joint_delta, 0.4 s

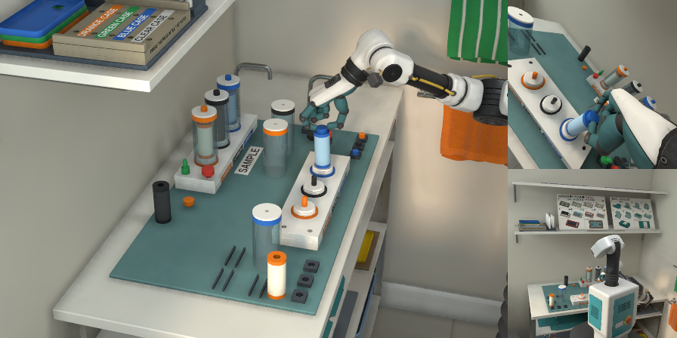R joints 20 53 109 49 -80 14, 505 -438 968, 3 -1 -100, 100 1 3, 8, tips 16 35 104, 17 71 107, 6 46 63, -10 43 56, -22 41 51. Torso joints 320. Base. Camera 745 1261 1889, -4 -86 -51, -100 5 -1

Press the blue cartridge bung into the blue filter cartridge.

R510498498506482499504t500496501i500504500m500500500r500500500l500500500 B500500500
